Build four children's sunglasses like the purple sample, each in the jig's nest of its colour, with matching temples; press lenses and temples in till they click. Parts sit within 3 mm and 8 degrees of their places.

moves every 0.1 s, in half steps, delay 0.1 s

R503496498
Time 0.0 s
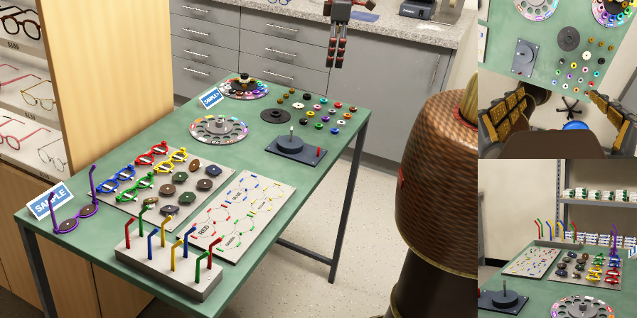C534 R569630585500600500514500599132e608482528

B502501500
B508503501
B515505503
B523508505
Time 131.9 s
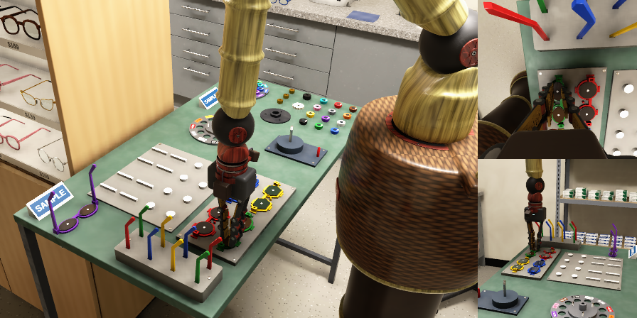C534 R495680448500600500414500551017e515509451

R504454502
R504446502498508501500
R504444502498520501500
R501444502500530500500
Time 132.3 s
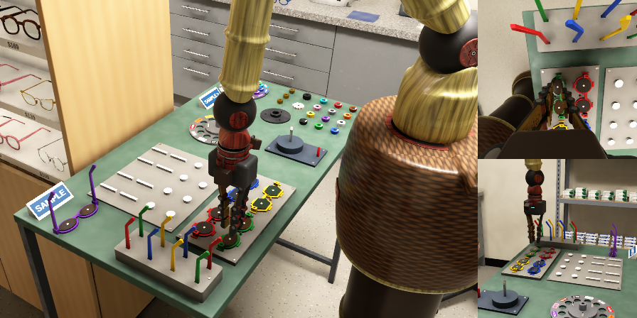C534 R496671448499600499417500556017e522500453

R500444500500536500500
R498444501498538501500
R496444501498540501500
R492444499498540501500
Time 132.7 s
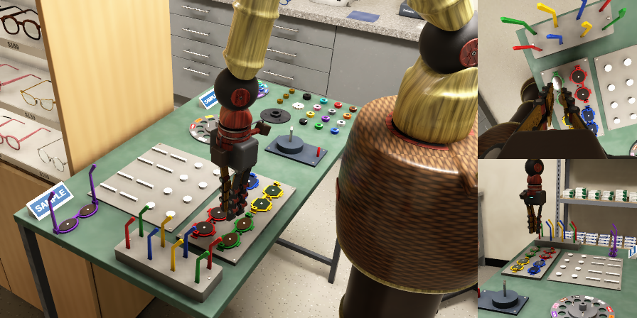C534 R495659448498600499435500576017e530491455

R488448497500540500500
R479454493500540500500
R470462491498538501500
R458476490498538501500
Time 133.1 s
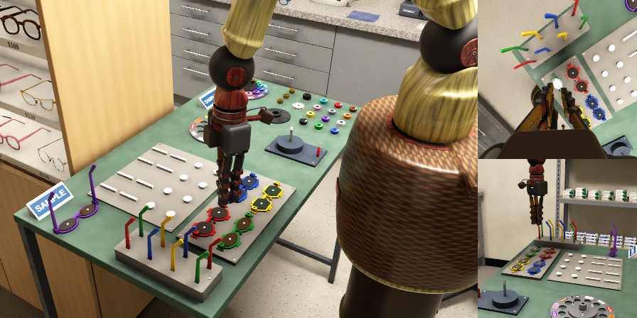C534 R490650446497600499460500592017e536486456

R452488487498540501500
R450496486498540501500
R450496486500540503500
R452498487500538503500
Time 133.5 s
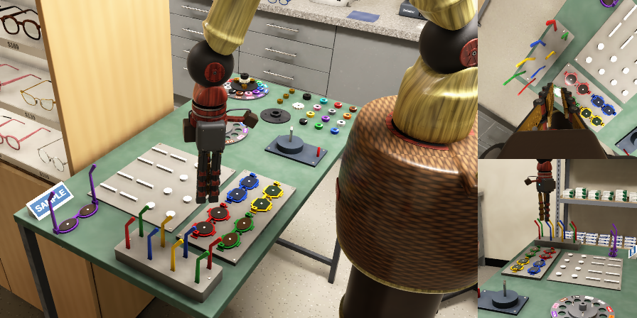C534 R480649443497600500487500599017e533489455

R450496486500538503500
R450498486500540503500
R450498486500540503500
R452500487500540503500
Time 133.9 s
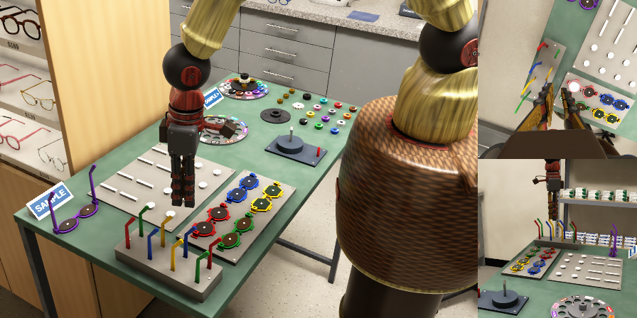C534 R469649440496600501516500599017e529493453

R453500486500538503500
R463502489500538503500
R473502491500538503500
R485504497500530503500
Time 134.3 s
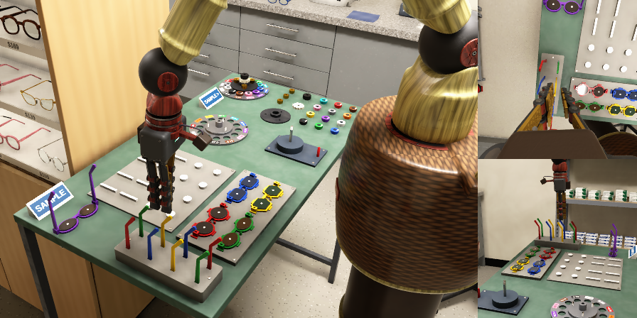C534 R460650437495600503542500591017e525497451

R493504501500520500500
R500502503500510500500
hold
hold
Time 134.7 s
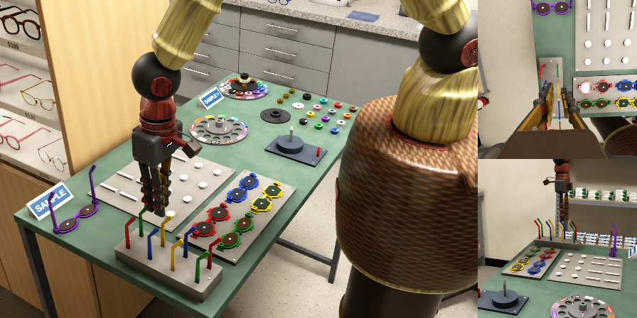C534 R459651437495600503551500586017e524498450

hold
hold
hold
R502496503
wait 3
R502508503
R501522504
R501540504
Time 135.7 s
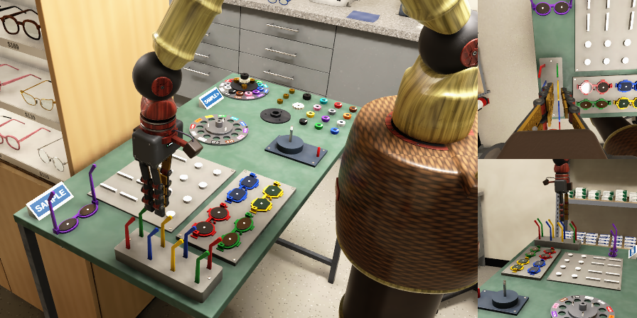C534 R459653437495600503551500586017e522499450

R498548504500500500500
R501544504
R502534503500500500483
R502520503
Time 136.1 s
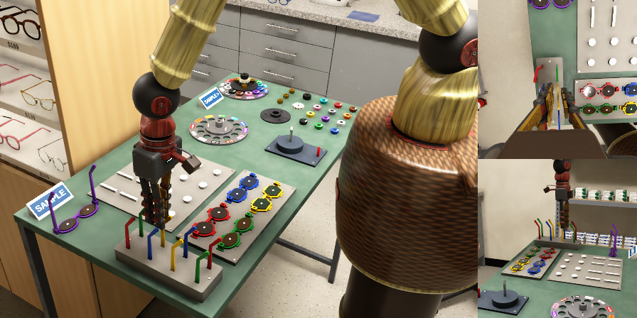C534 R458662438496600503551499586017e517506449

R502510503
hold
hold
hold
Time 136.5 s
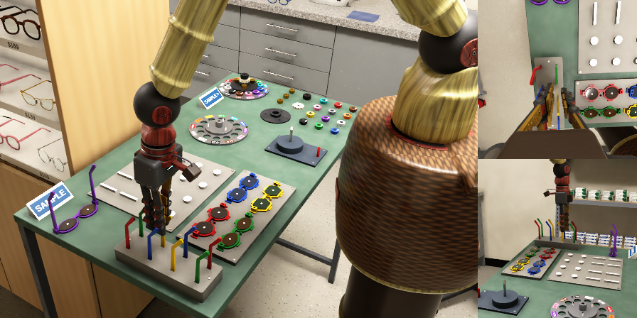C534 R458665438495600503551499586011e516507449

hold
hold
hold
R503478500
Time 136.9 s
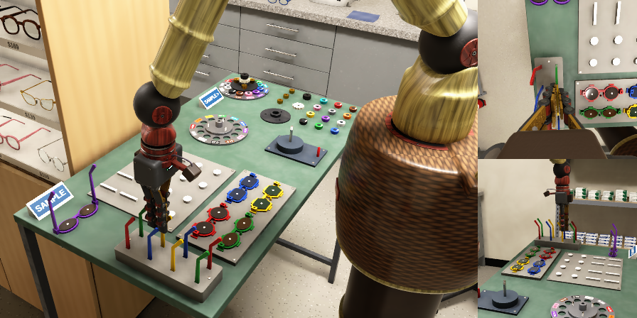C534 R458665438495600503551499586003e516507449

R504456502
R504426505
R513414513
R536430535
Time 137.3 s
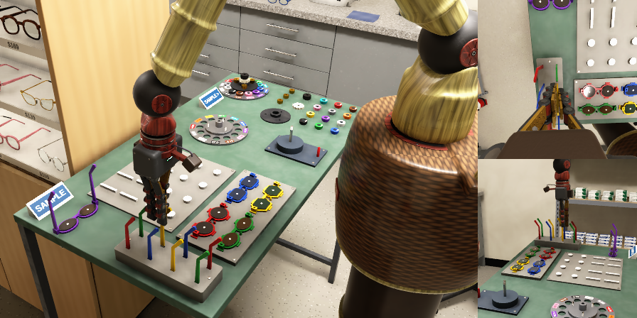C534 R459655438495600503551500586003e523498451

R563460563
R579484580499500498500
R582492583
R584498584500500497500
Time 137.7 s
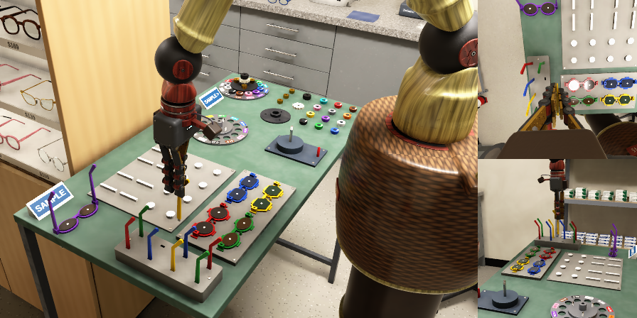C534 R471647451495600502550501586003e532489460

R583498582500500497500
R583498582
R583498582500500497500
R584498584
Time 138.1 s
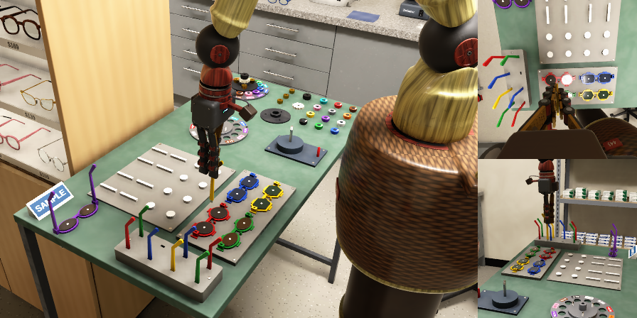C534 R488648467496600502550501586003e538484469

R584498584500500497500
R583498582
R583498582500502497500
R582496583500500497500
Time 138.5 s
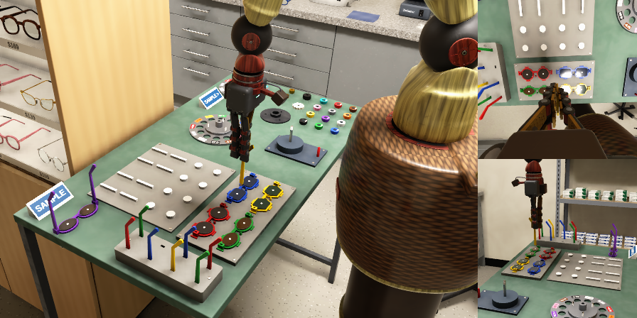C534 R505648484497600501551501586003e545481480

R580498582
R568500569500500497500
R554500552
R533500535
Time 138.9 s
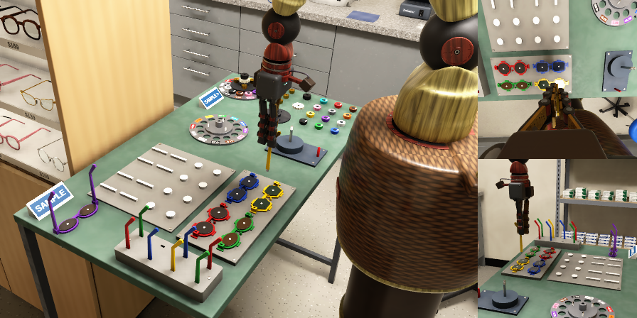C534 R520648499498600500551501586003e551479489

R521504519
R511502507500500497500
hold
hold
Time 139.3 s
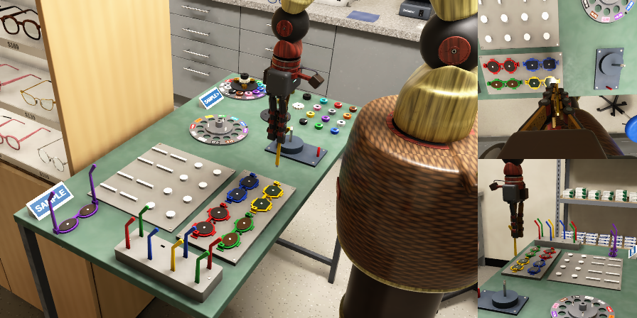C534 R524649503499600500551500586003e551479491

hold
R503498500
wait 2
R500500500
hold
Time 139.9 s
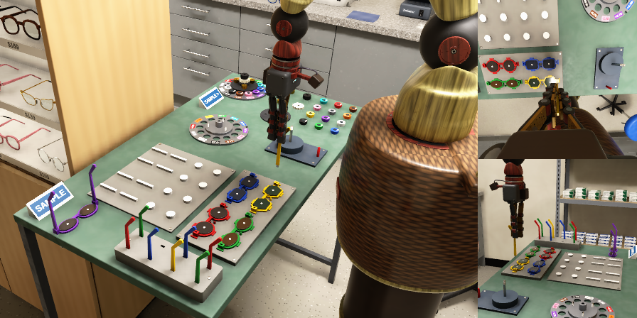C534 R524649503499600500551500586003e551480491

R502498499
hold
hold
hold
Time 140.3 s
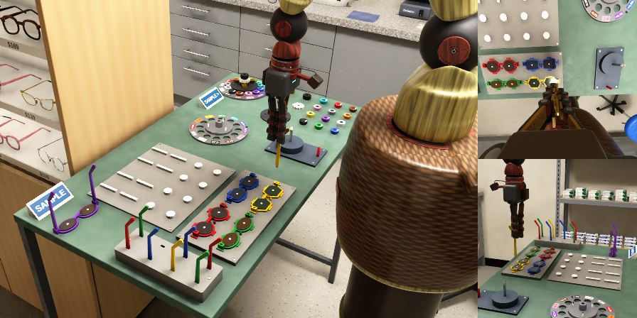C534 R523649502499600500551500586003e551480491

hold
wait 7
R504514499
R507532499
R507542499
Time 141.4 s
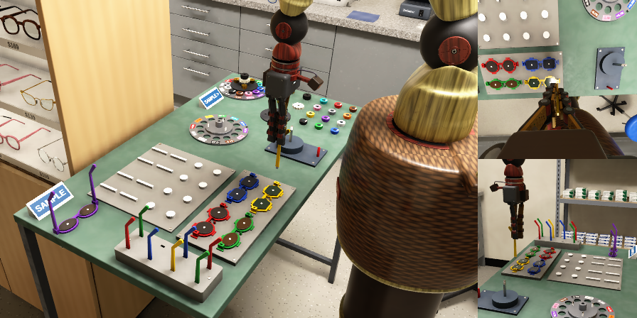C534 R524652502500600500551500586003e548482493

R503540500
R503530500
R503520500
R503512500
